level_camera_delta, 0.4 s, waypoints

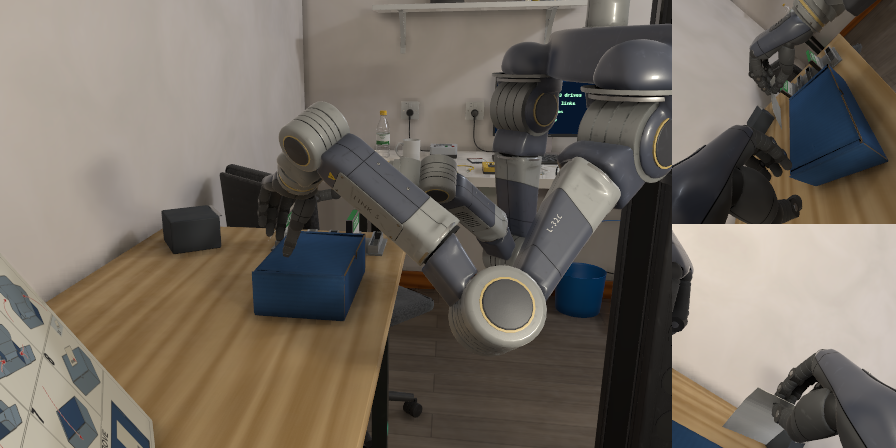R -57 257 1105, -79 59 15, -58 -81 11, 0, tips 16 42 123, 21 53 124, 5 56 123, -12 52 121, -28 54 109. L -78 287 918, -26 95 16, 9 18 -98, 30, tips 15 -24 124, 21 -69 126, 4 -70 126, -13 -70 121, -27 -72 109. Base. Camera 1238, 0 27 96, 100 1 0

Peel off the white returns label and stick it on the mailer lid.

R508512499t502506498i499495498m500498499r500499500l500500500 L495500535496506499502t500500500i500499500m500499500r500499500l500499500 B500500500
